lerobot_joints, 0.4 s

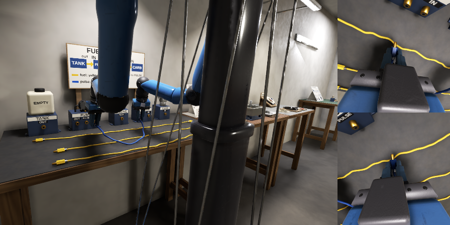R joints -19 9 93 -11 -86 32, 537 -100 935, 30 -9 -95, -23 -97 2, 17. L joints -10 8 94 -6 -85 19, 547 160 933, 31 6 -95, 17 -99 -1, 17. Torso joints 808. Base. Camera -406 412 1206, 77 -60 -21, -60 -80 6
{"right_j1.pos": -19.2, "right_j2.pos": 8.9, "right_j3.pos": 92.7, "right_j4.pos": -10.5, "right_j5.pos": -86.4, "right_j6.pos": 31.7, "right_grip.pos": 18, "left_j1.pos": -9.7, "left_j2.pos": 7.7, "left_j3.pos": 93.8, "left_j4.pos": -6.3, "left_j5.pos": -84.5, "left_j6.pos": 18.9, "left_grip.pos": 18, "t1.pos": 808.2, "forward.pos": 0.0, "left.pos": 0.0, "turn_left.pos": 0.0}

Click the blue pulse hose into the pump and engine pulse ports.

{"right_j1.pos": -21.2, "right_j2.pos": 20.4, "right_j3.pos": 74.5, "right_j4.pos": -7.0, "right_j5.pos": -77.9, "right_j6.pos": 21.8, "right_grip.pos": 0, "left_j1.pos": -7.2, "left_j2.pos": 16.1, "left_j3.pos": 80.3, "left_j4.pos": -2.7, "left_j5.pos": -78.2, "left_j6.pos": 7.3, "left_grip.pos": 0, "t1.pos": 808.2, "forward.pos": 0.0, "left.pos": 0.0, "turn_left.pos": 0.0}
